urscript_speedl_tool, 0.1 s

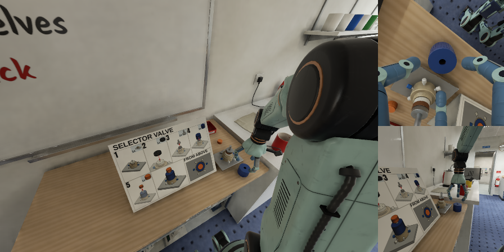R 282 521 367, -1 100 -1, -84 -1 -54, 67, tips 0 -41 146, 36 21 146, -36 21 146. Base. Camera 609, 0 63 78, 100 0 0

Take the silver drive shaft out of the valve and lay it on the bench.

speedl(in_tool([-0.151, 0.013, -0.166, 0.03, -0.02, 0.00]), a=5)
rq_move(171)
set_thumb([0.000, 0.032, -0.001])
set_index([-0.035, -0.012, 0.000])
set_middle([0.018, -0.011, 0.000])
set_base([0.000, 0.000, 0.00])
